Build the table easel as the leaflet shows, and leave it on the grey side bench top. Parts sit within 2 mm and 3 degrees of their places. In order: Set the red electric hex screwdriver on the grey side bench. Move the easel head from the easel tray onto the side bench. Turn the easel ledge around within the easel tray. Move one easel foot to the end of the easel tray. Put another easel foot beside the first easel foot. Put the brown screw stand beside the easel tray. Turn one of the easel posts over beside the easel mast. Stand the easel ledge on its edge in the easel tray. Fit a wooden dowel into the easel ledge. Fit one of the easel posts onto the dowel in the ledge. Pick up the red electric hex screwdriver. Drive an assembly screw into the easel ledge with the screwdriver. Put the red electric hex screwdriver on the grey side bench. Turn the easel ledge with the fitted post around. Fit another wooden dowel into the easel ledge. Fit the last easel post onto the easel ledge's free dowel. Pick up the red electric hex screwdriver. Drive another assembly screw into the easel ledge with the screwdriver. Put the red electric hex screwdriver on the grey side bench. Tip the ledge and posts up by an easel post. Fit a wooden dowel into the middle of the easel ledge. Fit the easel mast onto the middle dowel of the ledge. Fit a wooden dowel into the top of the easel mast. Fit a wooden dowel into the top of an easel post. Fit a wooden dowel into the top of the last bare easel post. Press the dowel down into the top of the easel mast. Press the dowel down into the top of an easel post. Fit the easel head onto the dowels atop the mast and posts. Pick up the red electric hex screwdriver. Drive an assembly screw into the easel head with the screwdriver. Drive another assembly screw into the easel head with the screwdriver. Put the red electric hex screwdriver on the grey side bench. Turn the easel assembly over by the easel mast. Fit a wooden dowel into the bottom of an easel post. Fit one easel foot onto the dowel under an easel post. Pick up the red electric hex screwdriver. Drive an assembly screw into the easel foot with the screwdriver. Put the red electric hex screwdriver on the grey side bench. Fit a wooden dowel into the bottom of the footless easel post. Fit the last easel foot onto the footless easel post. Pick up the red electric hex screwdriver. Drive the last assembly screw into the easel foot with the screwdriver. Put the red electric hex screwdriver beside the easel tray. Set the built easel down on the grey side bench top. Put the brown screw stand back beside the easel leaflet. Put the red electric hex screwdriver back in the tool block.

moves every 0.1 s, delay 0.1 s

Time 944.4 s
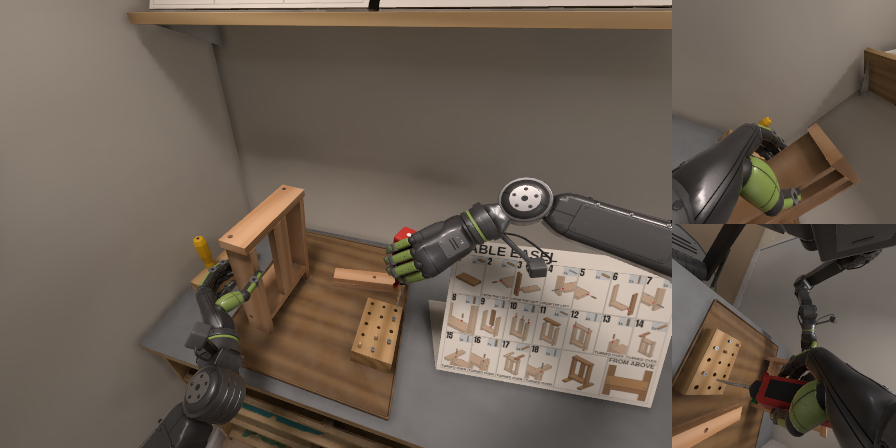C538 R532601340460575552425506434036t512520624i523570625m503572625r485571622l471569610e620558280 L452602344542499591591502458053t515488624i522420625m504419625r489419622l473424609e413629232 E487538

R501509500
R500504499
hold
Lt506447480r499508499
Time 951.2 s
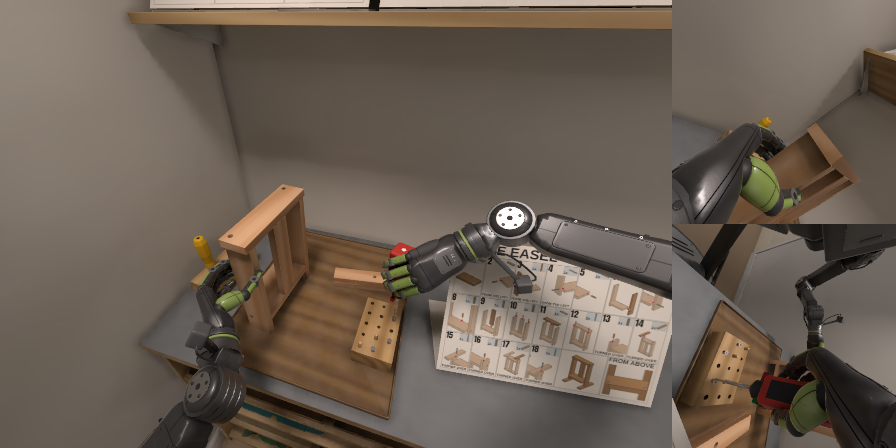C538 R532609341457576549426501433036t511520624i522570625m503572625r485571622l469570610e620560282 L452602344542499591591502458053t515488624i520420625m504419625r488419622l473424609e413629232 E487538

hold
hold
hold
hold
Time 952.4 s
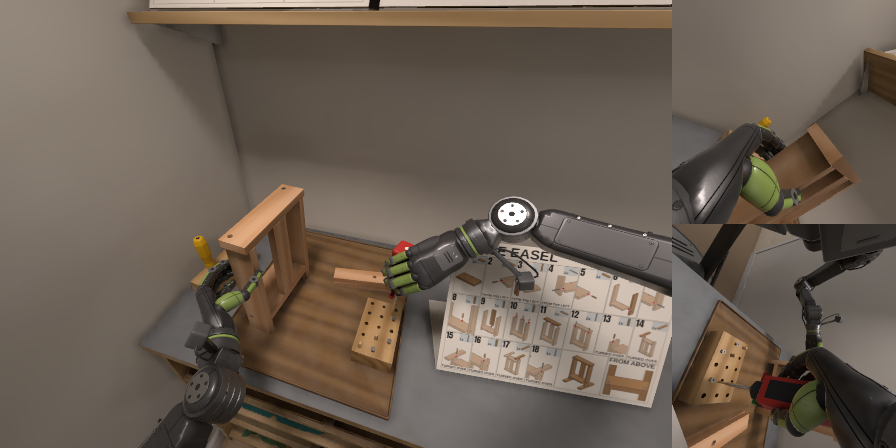C538 R532607341457576549426501433036t511520624i522570625m503572625r485571622l473569609e620559282 L452602344542499591591502458053t515488624i520420625m504419625r488419622l473424609e413629232 E487538

hold
hold
R500500498l500499500
R501501497
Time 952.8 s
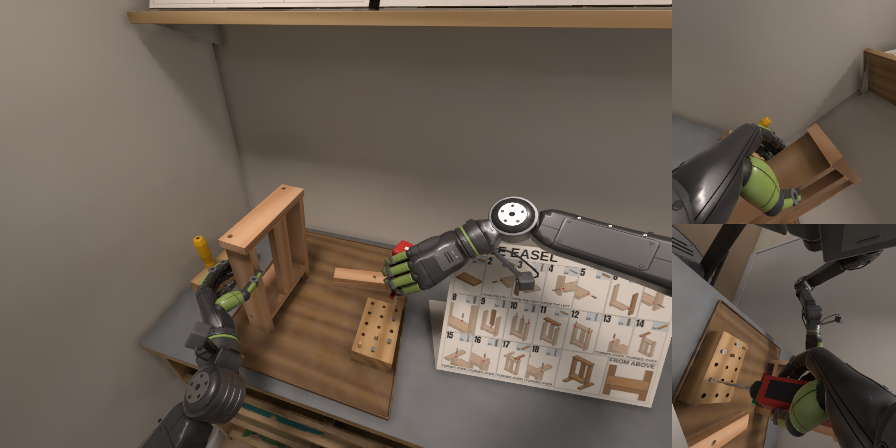C538 R532607341457576549426501433036t512520624i522570625m503572625r485571622l471569609e620559281 L452602344542499591591502458053t515488624i520420625m504419625r488419622l473424609e413629232 E487538

R502502496r501494498l499498500
R501501497
R500500498l499500500
hold
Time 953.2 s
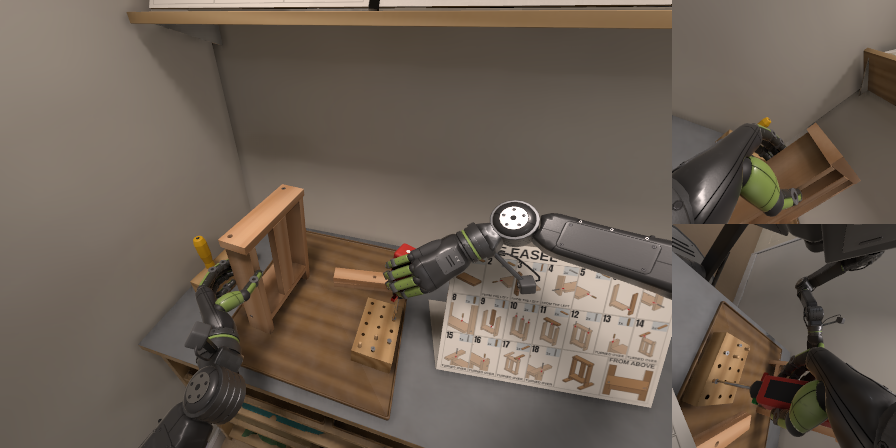C538 R533608340457576549426501433036t512520624i522570625m503572625r485571621l470568609e620560281 L452602344542499591591502458053t515488624i520420625m504419625r488419622l473424609e413629232 E487538

Rr501495499l499502500
Rl503499500
Lt503447481i501531492m500517496r500508499
Rt503541485l505498500
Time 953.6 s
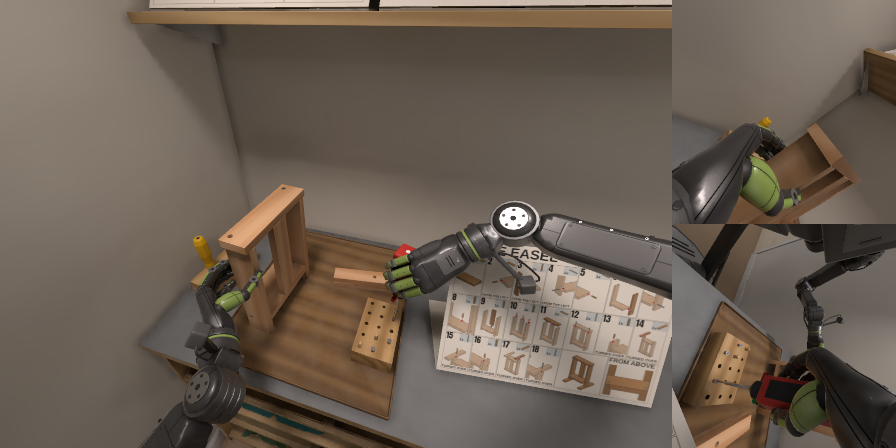C538 R533608340457576549426501433036t512520624i522570625m503572625r485571622l471569609e620560281 L452602344542499591591502458053t515488624i521420625m504419625r488419622l473424609e413629232 E487538

hold
hold
R500497499t504541485l500499500
hold
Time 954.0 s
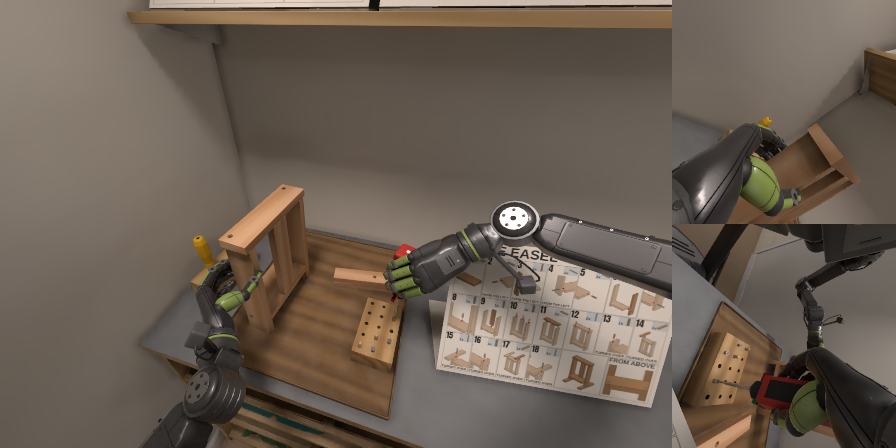C538 R533608340457576549426501433036t512520624i522570625m503572625r485571622l473569610e620560281 L452602344542499591591502458053t515488624i522420625m504419625r488419622l473424609e413629232 E487538

hold
Rl500498499
hold
Rl499498500
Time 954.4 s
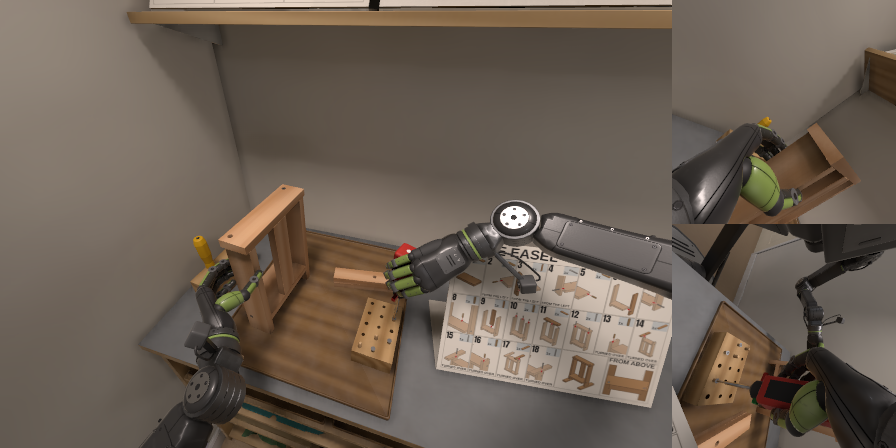C538 R533608340457576549426501433036t512520624i522570625m503572625r485571622l471569609e620560281 L452602344542499591591502458053t515488624i522420625m504419625r488419622l473424609e413629232 E487538

hold
Rl499500500
Rl499501500
hold
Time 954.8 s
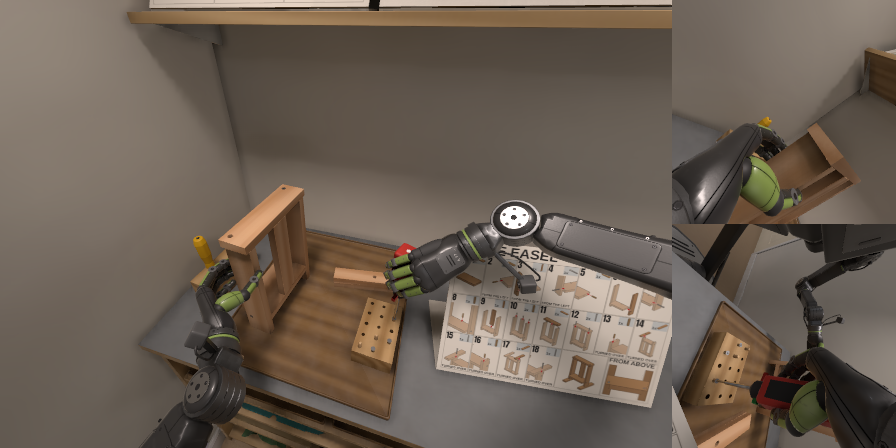C538 R533608340457576549426501433036t512520624i522570625m503572625r485571622l470569609e620560281 L452602344542499591591502458053t515488624i522420625m504419625r488419622l473424609e413629232 E487538

hold
R498498499l503499500
R497499500
Rt503541485l505498499
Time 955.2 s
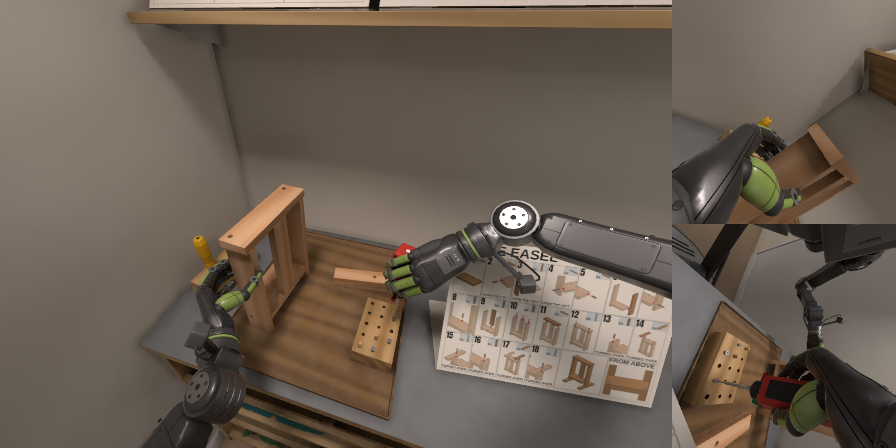C538 R532608340457576549426501433036t512520624i522570625m503572625r485571622l472569609e620560281 L452602344542499591591502458053t515488624i522420625m504419625r488419622l473424609e413629232 E487538

hold
Rl502499500
Rt504541485l500499500
hold
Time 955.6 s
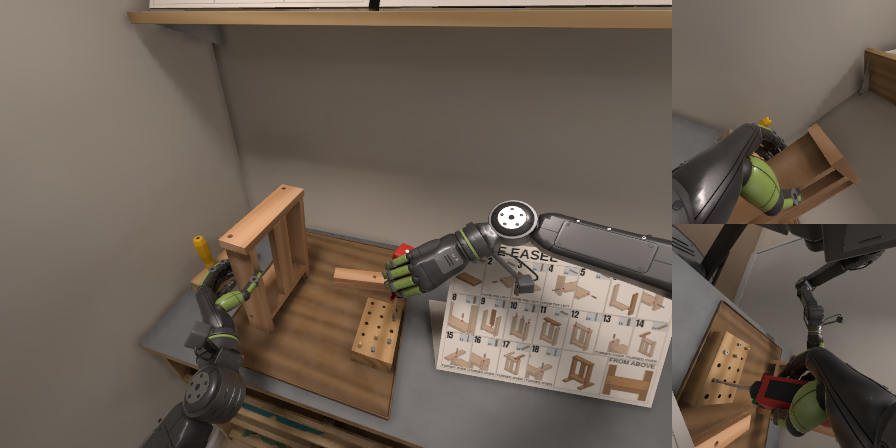C538 R532608340457576549426501433036t512520624i522570625m503572625r485571622l472569609e620560281 L452602344542499591591502458053t515488624i522420625m504419625r488419622l473424609e413629232 E487538

hold
Rl499499500
hold
R499498499
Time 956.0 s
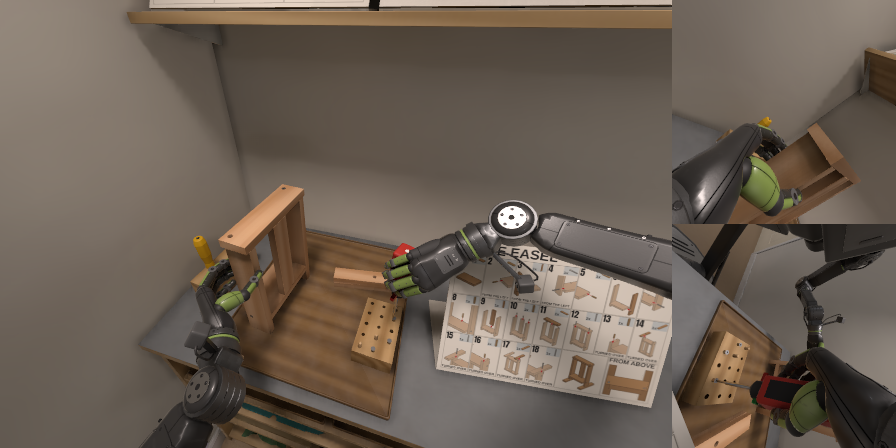C538 R532608340457576549426501433036t512520624i522570625m503572625r485571622l471569609e620560281 L452602344542499591591502458053t515488624i522420625m504419625r488419622l473424609e413629232 E487538

R498498499
Lt504447480i499530492
Rl498499500
hold
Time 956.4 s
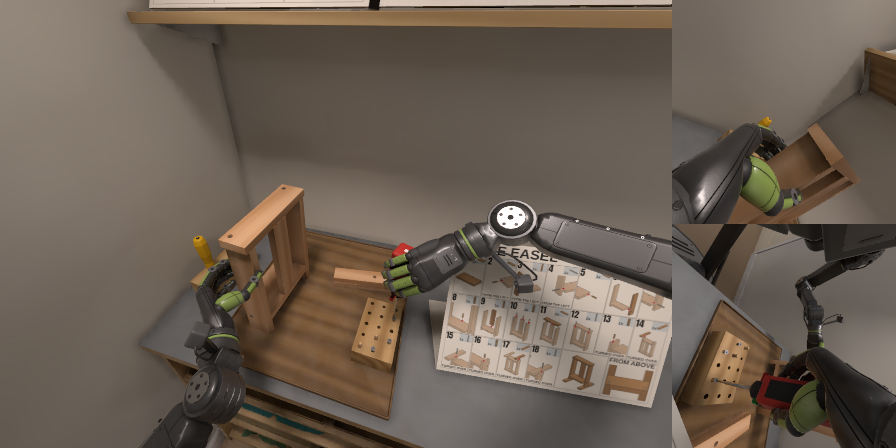C538 R532608341457576549426501433036t512520624i522570625m503572625r485571622l470569609e620560281 L452602344542499591591502458053t515488624i522420625m504419625r488419622l473424609e413629232 E487538

Rl498500500
hold
Rl504500500
hold
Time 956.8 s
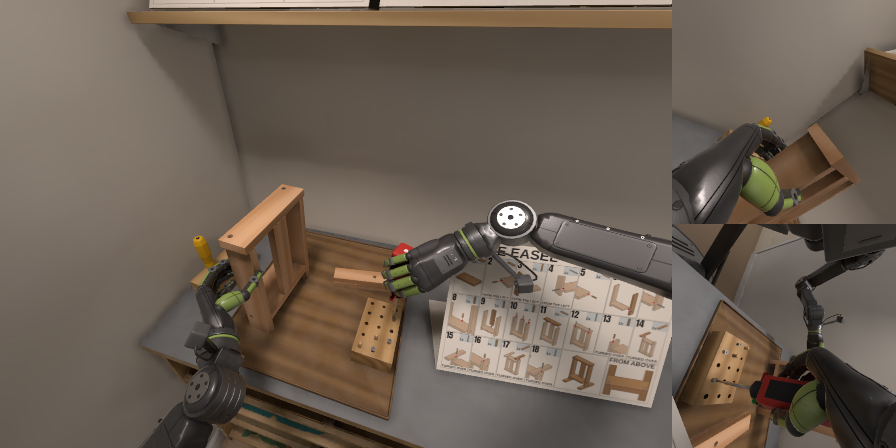C538 R532608341457576549426501433036t512520624i522570625m503572625r485571622l469569609e620560281 L452602344542499591591502458053t515488624i522420625m504419625r488419622l473424609e413629232 E487538

hold
R501498498t503541485l503498499
R502498498
Rt504541485l501498500
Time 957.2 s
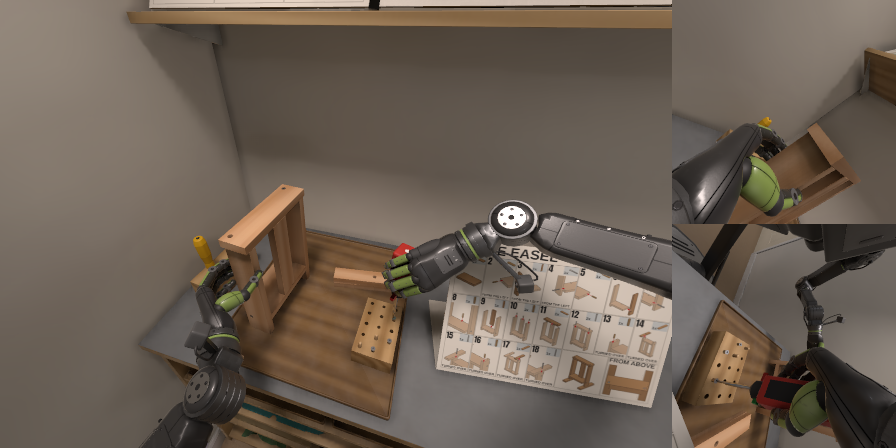C538 R533608340457576549426501433036t512520624i522570625m503572625r485571622l472569609e620560281 L452602344542499591591502458053t515488624i522420625m504419625r488419622l473424609e413629232 E487538

hold
Rl500499500
hold
Rl499499500
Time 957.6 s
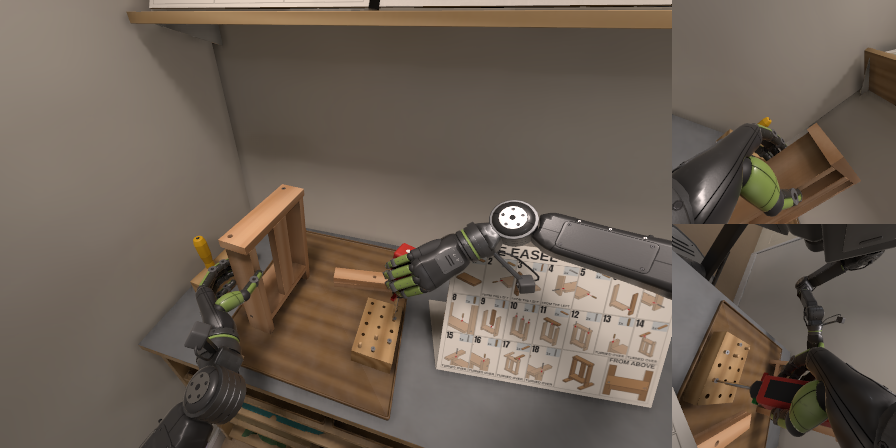C538 R533608340457576549426501433036t512520624i522570625m503572625r485571622l471569609e620560281 L452602344542499591591502458053t515488624i522420625m504419625r488419622l473424609e413629232 E487538

hold
hold
Rl499501500
hold
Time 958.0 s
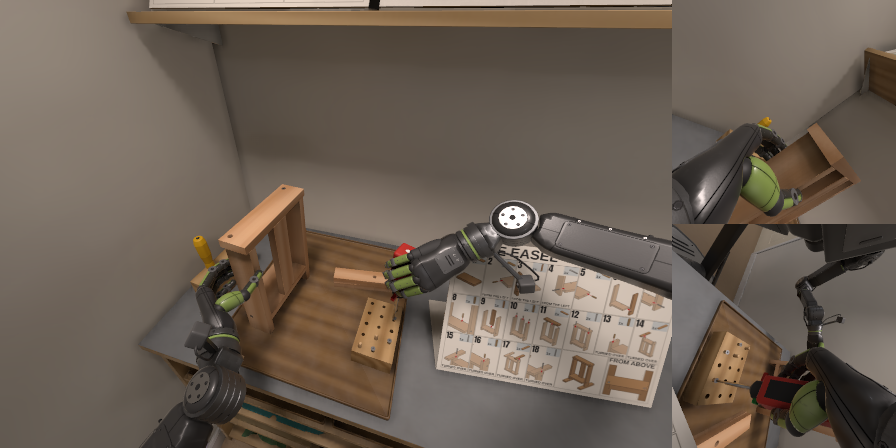C538 R533608340457576549426501433036t512520624i522570625m503572625r485571622l470569609e620560281 L452602344542499591591502458053t515488624i522420625m504419625r488419622l473424609e413629232 E487538

hold
R500498498l503499500
R500499498
R500499498
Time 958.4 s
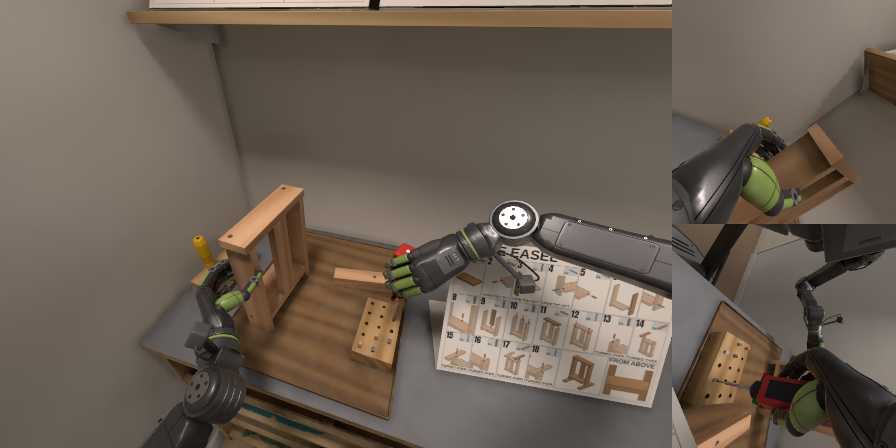C538 R533608340457576549426501433036t512520624i522570625m503572625r485571622l471569609e620560281 L452602344542499591591502458053t515488624i522420625m504419625r488419622l473424609e413629232 E487538

Rt503541485l503498499
R499500498
hold
R500501499t504541485l500499500
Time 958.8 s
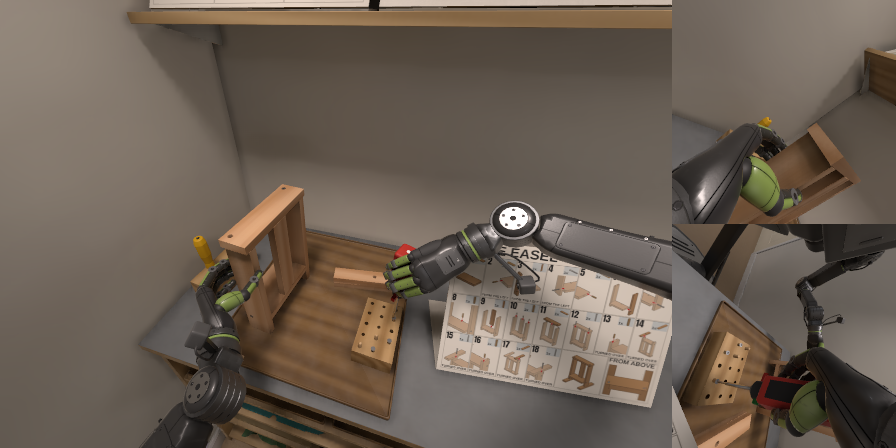C538 R533608340457576549426501433036t511520624i522570625m503572625r485571622l473569609e620560281 L452602344542499591591502458053t515488624i522420625m504419625r488419622l473424609e413629232 E487538

R500502499
hold
Rt505541485m500488496l500499500
hold
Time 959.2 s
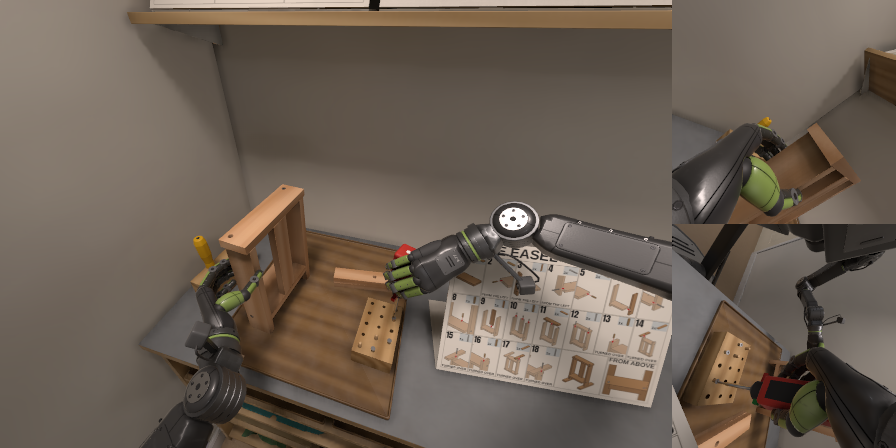C538 R533609340457575550426501433036t511520624i522570625m503572625r485571622l471569609e620560281 L452602344542499591591502458053t515488624i522420625m504419625r488419622l473424609e413629232 E487538

Rl499498500
hold
Rt506541485l499499500
Ri499480494l499500500
